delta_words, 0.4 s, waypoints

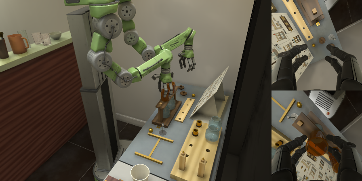R 152 700 1135, 0 100 -1, -29 0 96, 52, tips 19 -34 146, 18 34 146, -18 35 146, -18 -35 146. L 342 644 1374, 0 100 0, -52 0 85, 51, tips 19 34 146, 18 -34 146, -18 -34 146, -18 33 146. Base. Camera 878, -3 51 86, 100 6 0

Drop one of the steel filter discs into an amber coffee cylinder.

R up 19 tipaway 0 open 8t500496500i500505500m500503500r500498500 L left 9 down 2 near 17 cw 3 close 9t499496500i500505500m500505500r500495500 B500500500
